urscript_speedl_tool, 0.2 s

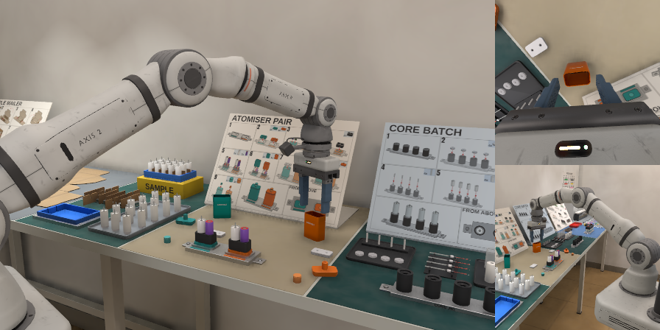R 163 321 1024, 0 100 0, -58 0 82, 63. Base. Camera 1208, 0 21 98, 100 0 0

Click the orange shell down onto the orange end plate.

speedl(in_tool([-0.009, 0.000, 0.119, 0.00, 0.00, -0.12]), a=5)
rq_move(110)
set_base([0.000, 0.000, 0.00])
